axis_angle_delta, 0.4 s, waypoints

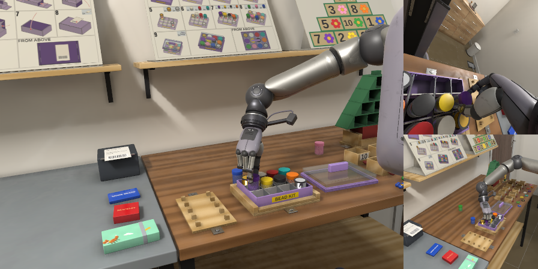R 441 -12 66, 0 0 -100, -50 87 1, 15, tips 12 19 104, 13 57 106, 5 37 54, -9 35 49. Base. Camera -98 452 367, 83 -50 -26, -53 -84 -7

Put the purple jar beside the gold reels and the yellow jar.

position: 0.1 0.0 -1.4; rotation: -0.16 -0.83 -0.53 0.1; gripper: 1.5; thumb: 0.0 -0.1 0.0; index: 0.0 0.1 0.0; middle: 0.0 0.0 0.0; ring: 0.0 0.0 -0.1
base: 0.0 0.0 0.0
